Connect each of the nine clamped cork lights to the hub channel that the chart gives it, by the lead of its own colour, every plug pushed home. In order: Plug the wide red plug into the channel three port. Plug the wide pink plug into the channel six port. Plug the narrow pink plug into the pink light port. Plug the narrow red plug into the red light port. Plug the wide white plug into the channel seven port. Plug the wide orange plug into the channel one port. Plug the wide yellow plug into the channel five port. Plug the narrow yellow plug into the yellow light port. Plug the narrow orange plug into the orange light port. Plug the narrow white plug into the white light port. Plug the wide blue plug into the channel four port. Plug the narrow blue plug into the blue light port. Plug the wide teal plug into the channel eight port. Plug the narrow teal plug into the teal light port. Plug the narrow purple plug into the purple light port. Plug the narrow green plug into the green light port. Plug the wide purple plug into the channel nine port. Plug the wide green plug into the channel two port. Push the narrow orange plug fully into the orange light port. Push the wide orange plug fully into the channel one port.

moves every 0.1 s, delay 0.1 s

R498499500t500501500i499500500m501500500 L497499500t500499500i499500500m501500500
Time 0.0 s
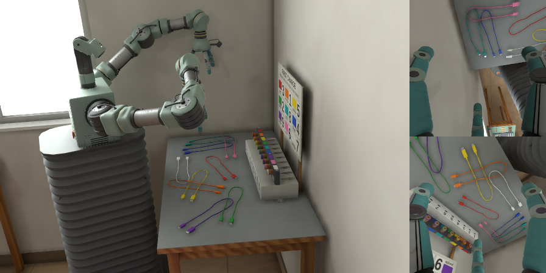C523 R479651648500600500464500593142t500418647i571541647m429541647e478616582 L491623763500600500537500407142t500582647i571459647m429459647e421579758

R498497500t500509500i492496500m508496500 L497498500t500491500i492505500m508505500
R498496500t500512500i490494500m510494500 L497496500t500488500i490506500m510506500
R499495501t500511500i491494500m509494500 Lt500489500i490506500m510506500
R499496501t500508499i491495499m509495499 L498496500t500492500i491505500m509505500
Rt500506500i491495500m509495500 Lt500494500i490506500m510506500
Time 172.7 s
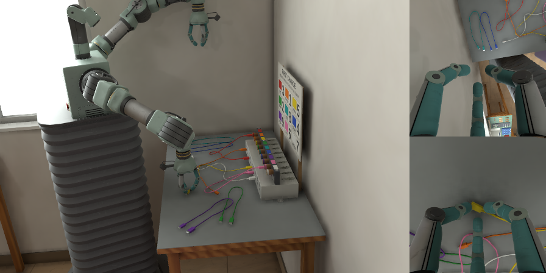C523 R468719633501600503539496592023t500480646i517510646m483510646e467628568 L490592763500600500537500407030t500523647i520489647m480489647e421548758

R499507500t500504499i496497498m505497498
Rt500505498i494496497m507496497
hold
Ri496498498
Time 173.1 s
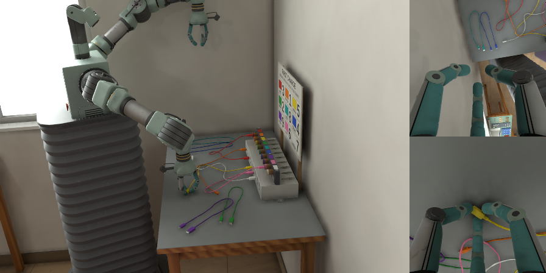C523 R468721632501600503539497592015t500484644i513507645m487507645e467629569 L490592763500600500537500407030t500523647i520489647m480489647e421548758

Rt500503500i495498498m504497498
R500501502i494497498m505497498
R499497502t500504499i494497497m507497497
R499493501t500506498i493497497m508497496
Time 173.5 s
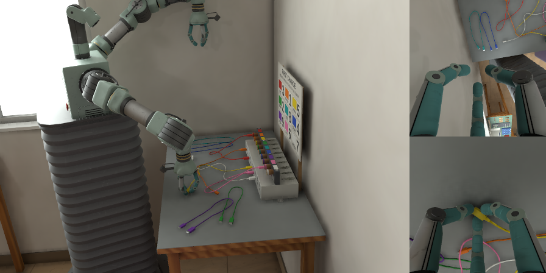C523 R468721632501600503539497592013t500484645i512507644m487507645e467629569 L490592763500600500537500407030t500523647i520489647m480489647e421548758

R499488501t500507498i492496496m509496496
R499483500t500507497i491495495m510495495
R499481500i489495494m511495494
R499483500i487496493m513495493
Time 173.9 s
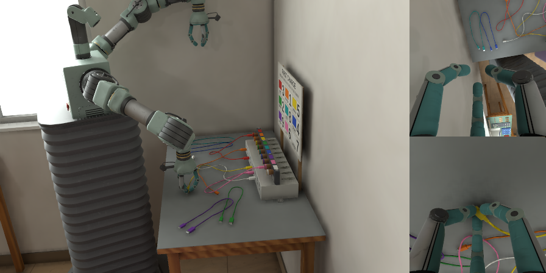C523 R468718633501600503539496592008t500490643i512505644m488505644e467627568 L490592763500600500537500407030t500523647i520489647m480489647e421548758

R498488501t500503499i486496493m514496493
R499493501i485496493m515496492
R499496501t500504498i484496491m516496491
Rt500505497i483496490m517495490
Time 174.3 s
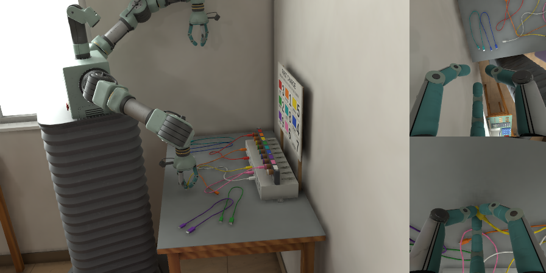C523 R468714633501600503539496592007t500490643i512504644m489505644e467626567 L490592763500600500537500407030t500523647i520489647m480489647e421548758

Rt500506497i482495490m518495490
Ri481496490m519495489
R498498499
R497498494498500501500i481496489
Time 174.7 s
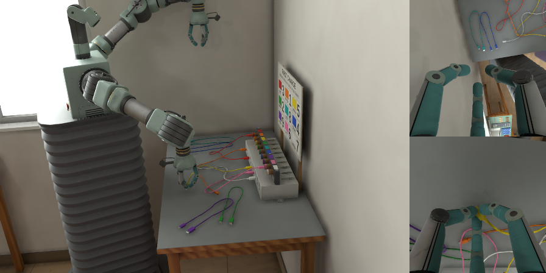C523 R468714633501600503539496592007t500491643i512505644m489505644e467626567 L490592763500600500537500407030t500523647i520489647m480489647e421548758

R495498487496500501500m520496489
R492497476493499503500
R489497467489498504500i480496489
R488496461486498506500m520495488
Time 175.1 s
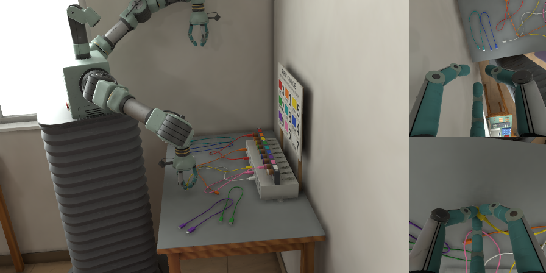C523 R467714628499600499539501592007t500491643i512505644m489505644e466624565 L490592763500600500537500407030t500523647i520489647m480489647e421548758

R487496460483498506500t500504498
R487496459483497506500i480496488
R487496459483497506500i479496488m521496488
R488497463485498506500
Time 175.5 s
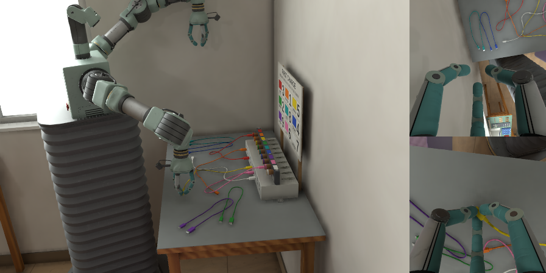C523 R462713615493598482535519592007t500491643i511505644m489505644e465622563 L490592763500600500537500407030t500523647i520489647m480489647e421548758

R490497468488498504500
R491497475491499503500t500503498m521496487
R493497481494499502500
Ri479497488m522496487
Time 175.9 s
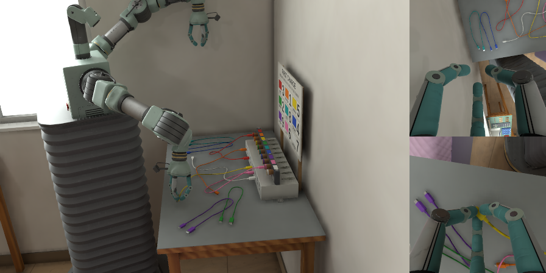C523 R459712604489595470532532589007t500491643i511505644m489505644e464621561 L490592763500600500537500407030t500523647i520489647m480489647e421548758

Rt500502499m521496488
R498499499499500500500m521497488
R499499500
hold
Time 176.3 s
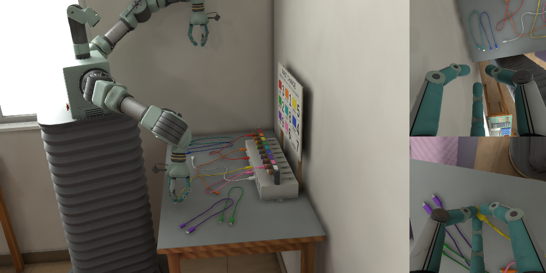C523 R459712602488594468532534588007t500491643i511505644m489505644e464621561 L490592763500600500537500407030t500523647i520489647m480489647e421548758

hold
R500494511500498500500t500501500i479498488
R502488523499495500500
R506480541498486501500i478498488
R509474554496476501500
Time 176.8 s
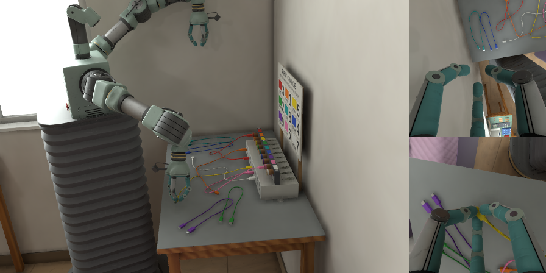C523 R459711606489594467529535589007t500491643i511505644m489505644e468621566 L490592763500600500537500407030t500523647i520489647m480489647e421548758

R512471563494467501500m522498488
R513470566493461501500
R516470566492459501500t500500499i479498488
R518471565493458500500t500499500
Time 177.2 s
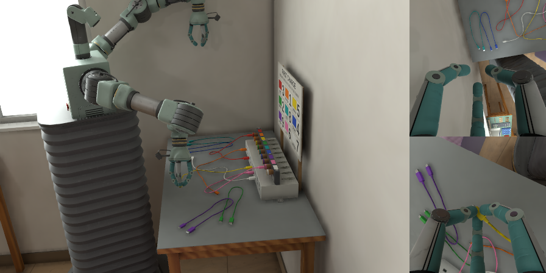C523 R464702625500592460497540592007t500491643i511506644m489506644e481618590 L490592763500600500537500407030t500523647i520489647m480489647e421548758

R522472564493459499500
R525474563494459499500i478498488
R530476562494459498500
R534478561495459497500
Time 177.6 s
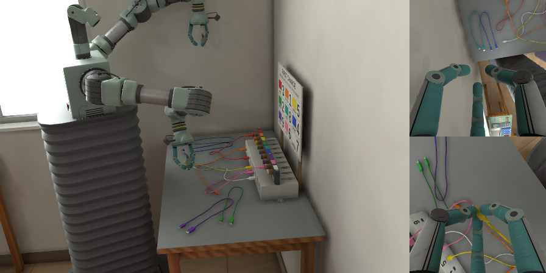C523 R472694645519589458458546578007t500490643i511506644m489506644e487613613 L490592763500600500537500407030t500523647i520489647m480489647e421548758

R538480559496460496500e501500535
R541483556497461496500
R543487551497463496500
R545490546498464496500
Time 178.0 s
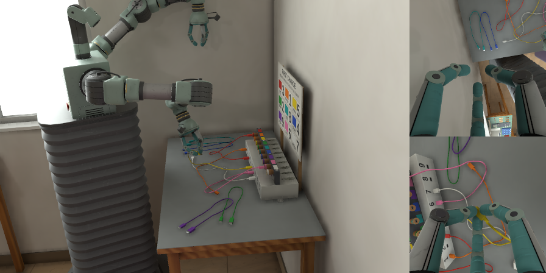C523 R485688663539586466431551551007t500490643i511506644m489506644e487613623 L490592763500600500537500407030t500523647i520489647m480489647e421548758

R545493539499467496500
R545496534499470496500
R544499530500474496500
R544501527500476496500t500500501
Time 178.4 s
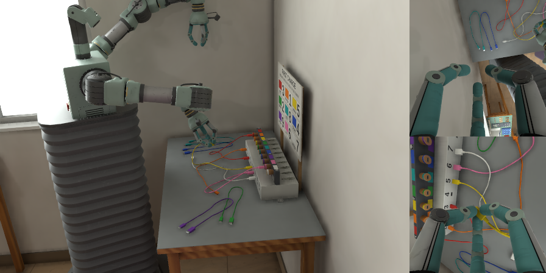C523 R500687677551584481419554523007t500490643i511506644m489506644e486620622 L490592763500600500537500407030t500523647i520489647m480489647e421548758

R546503524501477496500
R548506522501478496500
R553510520502482497500
R556514518502486498500
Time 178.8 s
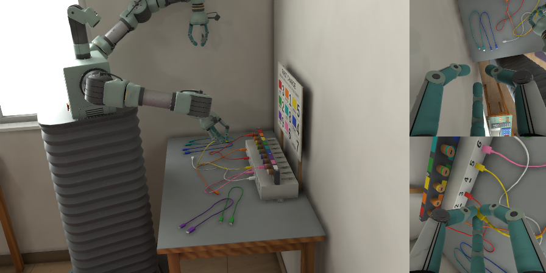C523 R515688685557582494418557503007t500490643i511506644m489506644e485625620 L490592763500600500537500407030t500523647i520489647m480489647e421548758

R556516514
R550517510501495499500
R540515506
R529511503
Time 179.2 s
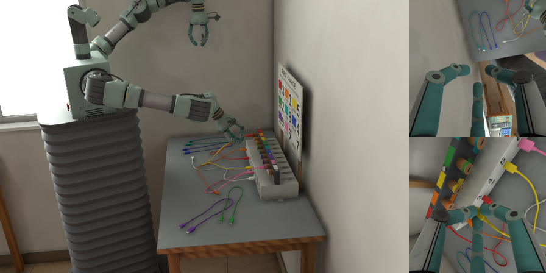C523 R532693690558582500418558496007t500490643i511506644m489506644e484628623 L490592763500600500537500407030t500523647i520489647m480489647e421548758

R517507501
hold
Rt500499500
hold
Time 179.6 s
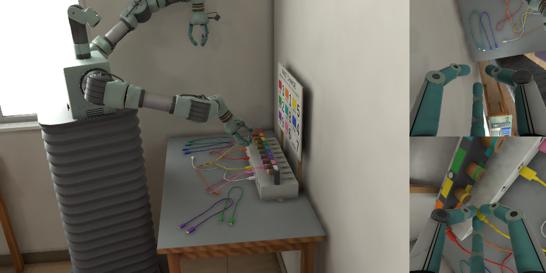C523 R538696690558581501419558495007t500490643i511506644m489506644e484629625 L490592763500600500537500407030t500523647i520489647m480489647e420548758

hold
hold
hold
R503498498501500500500
R507498498501499501500m522497487
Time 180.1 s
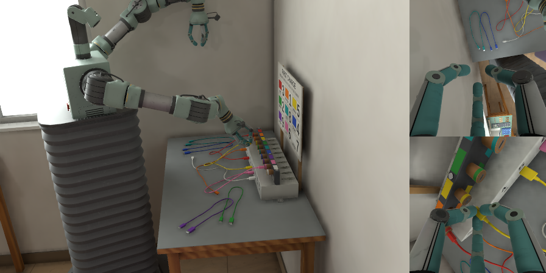C523 R538696690558581501419558496008t500490643i511506644m489506644e483629625 L490592763500600500537500407030t500523647i520489647m480489647e420548758

R509498498
R507498499
R505498500
R504498500
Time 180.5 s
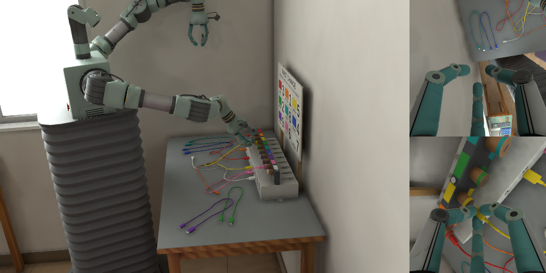C523 R541696690557582502418557495008t500490643i511506644m489506644e484629625 L490592763500600500537500407030t500523647i520489647m480489647e420548758

R504498500
R505498500i479498488
hold
hold
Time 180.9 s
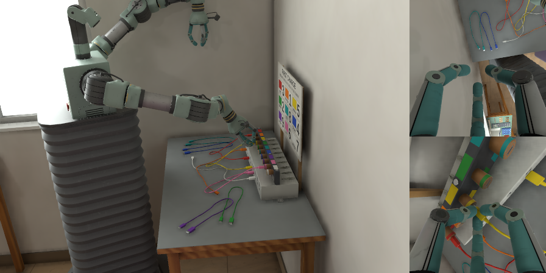C523 R542696690557582502418557495008t500490643i511507644m489507644e484629626 L490592763500600500537500407030t500523647i520489647m480489647e421548758

Rt500499501
hold
hold
R502499499500501491500t500503499i471490479m528491480
R502500499500501481500t500504498i470489477m530490478
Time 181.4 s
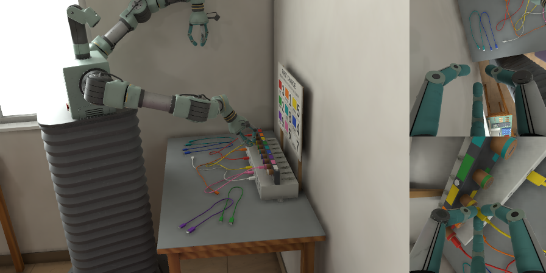C523 R542696690557582502418557496008t500491643i512508644m489507644e483629626 L490592763500600500537500407030t500523647i520489647m480489647e421548758

R502500498501501473500
R502500498501500469500t500502499i473493482m528492481
R504499498502500467500
R506499499502500468500
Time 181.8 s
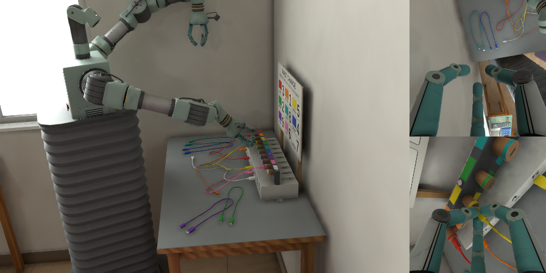C523 R543697690576565502435576496006t500493642i511507643m489507644e481636625 L490592763500600500537500407030t500523647i520489647m480489647e421548758

R506499500502500476500t500510493i478487485m523487483
R506498499
Rt500508495
R505496499t500505496i477491485
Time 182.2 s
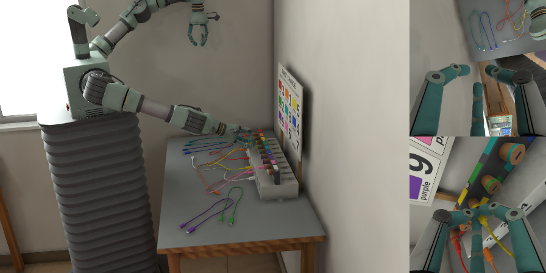C523 R544696690589545503455589497002t500497639i511504642m489504643e479641625 L490592763500600500537500407030t500523647i520489647m480489647e421548758

R501496499t500505497m523490485
R497496499
R494496499i476492485
R493496499
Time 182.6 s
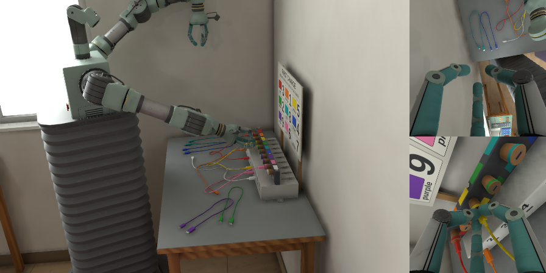C523 R544696690590544503456590497002t500496640i511503642m489504643e478642625 L490592763500600500537500407030t500523647i520489647m480489647e421548758

R494496499i476493485m524491484
Rt500504497i482493489m519493488
R496496499t500501499i494498497m507498497
Rt500499500i501500500m500501500
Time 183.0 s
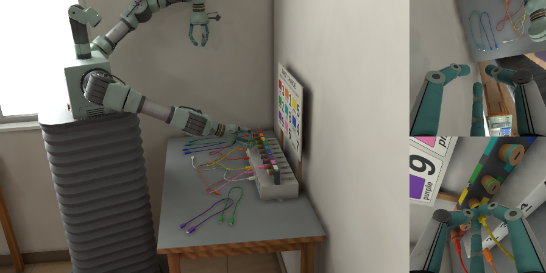C523 R543696690590543503457590497003t500496640i511503643m488504644e478642625 L490592763500600500537500407030t500523647i520489647m480489647e420548758

Rt500498501i502501500m499501500
Rt500496500i503502499m498501499
Rt500495500i503502499m498502499
R499500500m498501499
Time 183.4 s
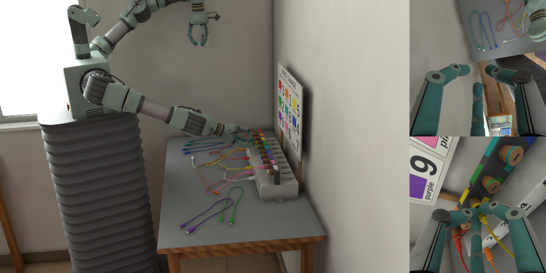C523 R543695690590543503457590497008t500493640i514504643m486505644e478642624 L490592763500600500537500407030t500523647i520489647m480489647e420548758

Ri500501500
Rt500495503i501502502m498502501
Rt500492505i503504503m497504502
Rt500490505
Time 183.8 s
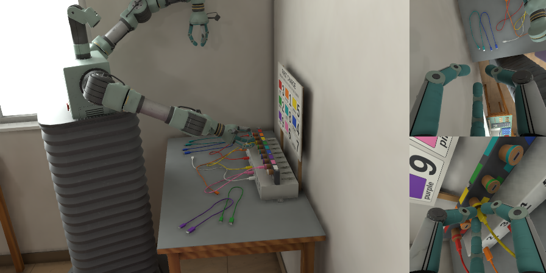C523 R543696690590543503457590497017t500487642i516507644m483507645e478642625 L490592763500600500537500407030t500523647i520489647m480489647e421548758

Rt500492504i503504502m497503502
Rt500494502m498502501
Ri502502501
hold
